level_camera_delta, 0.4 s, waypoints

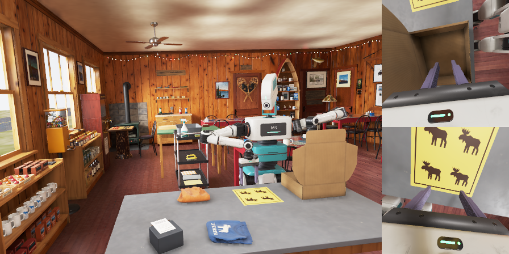R 377 615 1655, 1 100 0, -98 1 -18, 93. L 780 466 1637, -8 99 -9, -12 8 99, 40. Base. Camera 672, 0 13 99, 100 4 0

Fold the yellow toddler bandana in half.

R458467463498447495447 L414512479504500504500 B500500500
